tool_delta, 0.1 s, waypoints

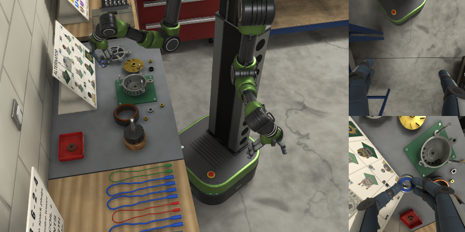R -375 1219 1399, 1 100 0, 94 -1 -35, 22, tips 0 -20 145, 12 20 147, -12 19 147. L 351 1339 935, 0 100 0, 100 0 6, 126, tips 0 75 145, 12 -74 147, -12 -74 147. Base. Camera 1439, -2 76 65, 100 3 0

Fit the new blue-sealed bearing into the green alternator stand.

R500499500500500501485t500519492i500486494m500484494 L500499500500500500500 B436549499
